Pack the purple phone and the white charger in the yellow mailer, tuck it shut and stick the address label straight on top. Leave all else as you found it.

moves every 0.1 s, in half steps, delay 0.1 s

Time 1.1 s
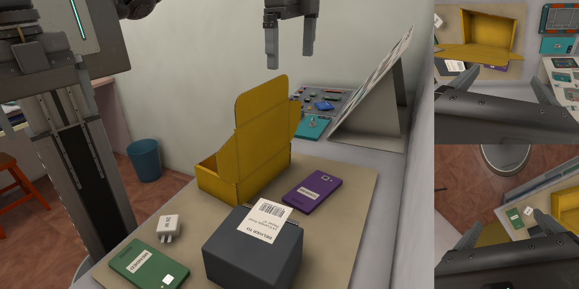C529 R431538347500600500574500567110e391437311 L535534389500600500574500567110e525449448

hold
B501500506
B505500520
L501500503 B509500538
R506500502 B513501552
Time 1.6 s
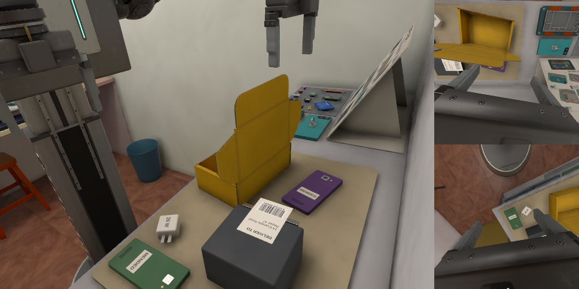C529 R435538348500600500572500570110e394437311 L537533393501600500571499570110e526449451

L507504505 B515501560
B514501558
B512501549
B508500533
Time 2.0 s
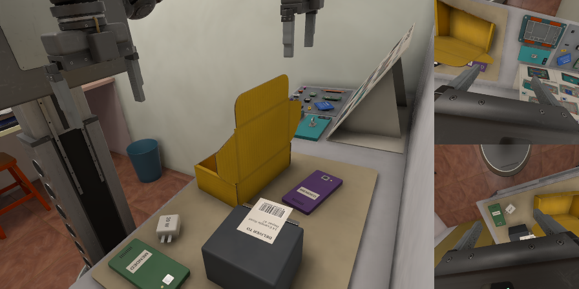C529 R454539355499600500559500581110e418437311 L547534417500600500558500581110e525449471

B504500515
R495500496 L496496494
hold
hold
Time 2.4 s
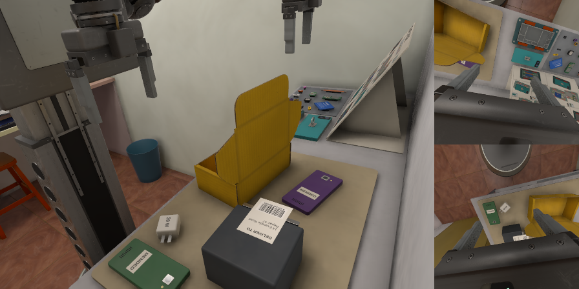C529 R457538356500600500555500583110e427437311 L548534422500600500555500584110e523449478

hold
hold
R500500500500500500489 L501502496500502500491
R499502497500502500464 L500508487500508500480
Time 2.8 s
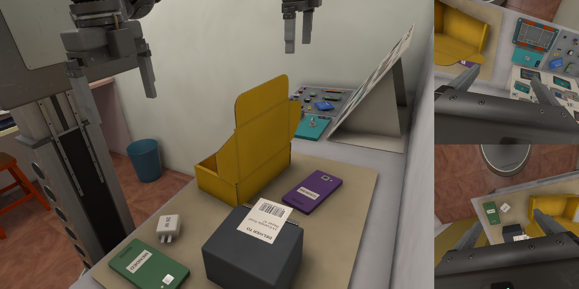C529 R457538357500600500555500583110e427437311 L548534422500600500555500584110e523449477

R499506496502504501500 L506522466501524503500
R502514494501508503464 L511536445502540505500
R510540484504524506500 L518550426506552506500
R513570475508542507500 L522556416507558505500
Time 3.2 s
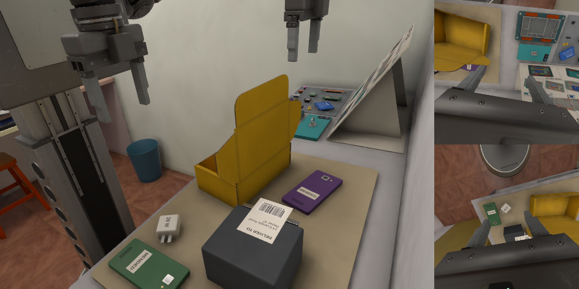C529 R458542355498600501562500578066e429441309 L550541412497600503574500567090e525452463

R516592467512556508500 L522560410507562505500
R517600464514562509500 L519558411508562503500
R519602464514564509500e506596447 L511558417508562501500e484558379
R518602466514564507500e497598448 L502560422508562501500e477566387
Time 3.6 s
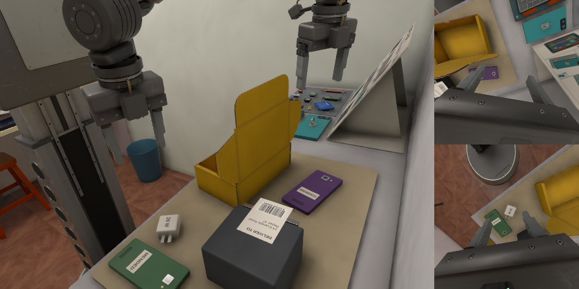C529 R461560349494599511587500550066e432456301 L554552396497600509594500533090e524459443

R520600467516564504500e485598448 L491562431508562501500e474564401
R520592467515558501500 L482562438509562499500e470556417
R515570476511544500500 L472562441509562499500e468550429
R509546486506528500500 L468564446507562498500e469550438
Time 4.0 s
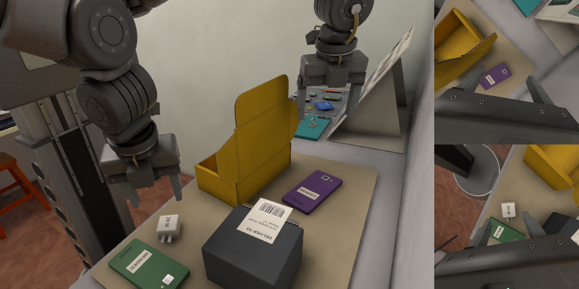C529 R465581342498597524600500508066e430476291 L551565381502599516599501488090e519472421

R506520496 L470564449506562496500e469552444
R502506501 L469564451506560496500e469554451
L470560449506560494500e468554454
L471556449506556494500e468552459
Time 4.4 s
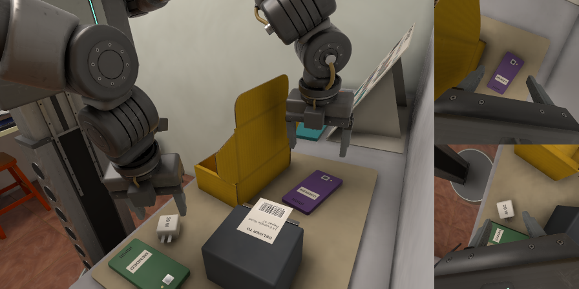C529 R466585341500597525600500500066e429482289 L545579370512598519584500446090e512483409

L478544460504542495500e477540470
R500498500 L485534476503528497500e483530481
L495516490e493514491
L498508499500504500500e496506499
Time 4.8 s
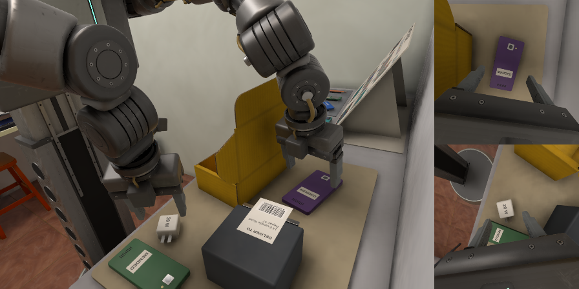C529 R466585341500597526600500500066e428482289 L541588363520596518566501425090e506492402

hold
hold
hold
hold
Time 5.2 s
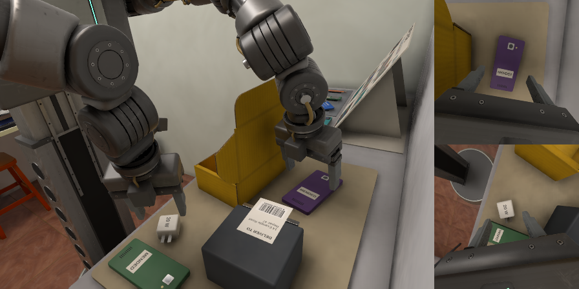C529 R466585341500597525600500500066e429482289 L541588363520597517565500424090e506493402

L500498500
hold
L500498500
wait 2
L503512503
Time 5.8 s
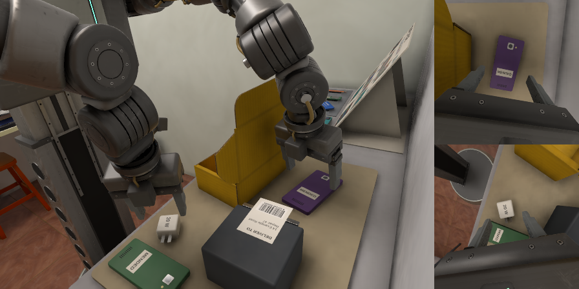C529 R466585341500597525600500500066e429482289 L541587363520597517566500425090e506493402

L506526506e503532503
L509542510
L510550512
L509542510
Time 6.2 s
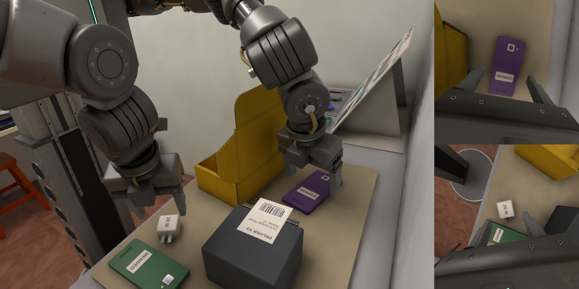C529 R466585341500597525600500500066e429482289 L542594364519597517566500425090e506498402

L506530506e498534506
L501514503
L499506502
hold
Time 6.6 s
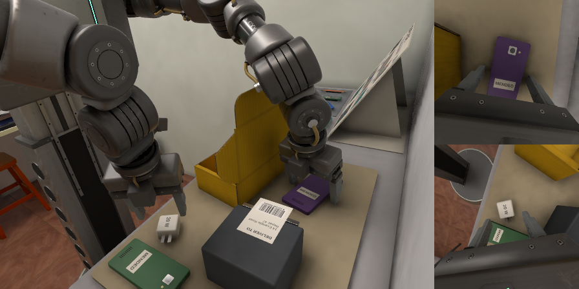C529 R466585341500597525600500500066e429482289 L543599365519597517566500425090e506505403

L500500500500500500470
hold
hold
hold
hold
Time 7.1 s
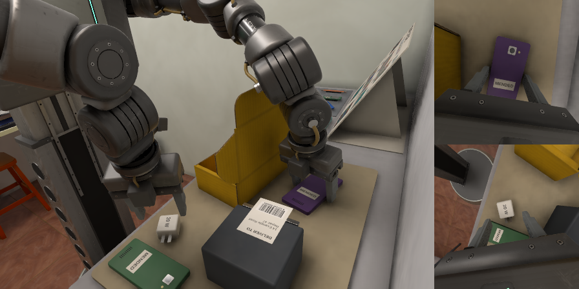C529 R466585341500597525600500500066e429482289 L543599365519597517566500425066e506505402

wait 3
L500498500500500500490
L500496500
L500482500500502500500
L500462500500506500500
L500430500500522500500
